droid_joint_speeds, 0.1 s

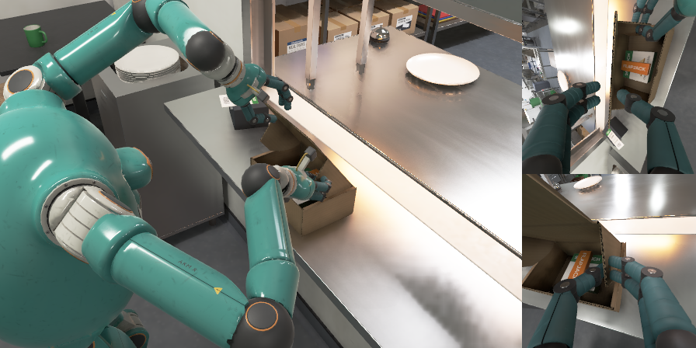R joints 48 80 -33 135 -138 57 -23, 507 -218 1045, 80 27 -53, 23 -96 -14, 0, tips 0 -8 145, 12 6 146, -12 7 146. L joints 125 27 -72 95 -106 94 -86, 471 -102 1184, 67 -2 -74, -74 1 -67, 23, tips 0 20 146, 12 -20 146, -12 -20 146. Torso joints 474. Base. Camera -38 -872 1737, 41 67 -62, 85 -52 -1

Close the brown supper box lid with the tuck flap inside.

[0.01, -0.01, 0.00, 0.00, 0.00, 0.01, 0.00, 1.00, 0.000, 0.000, 0.000, 0.000, 0.000, 0.000, 0.000, 0.000, 0.000, -0.13, -0.03, -0.10, -0.11, -0.14, -0.15, -0.08, 0.88, 0.000, -0.019, 0.000, 0.000, 0.014, 0.000, 0.000, 0.014, 0.000, 0.000, 0.000, 0.000, 0.00]
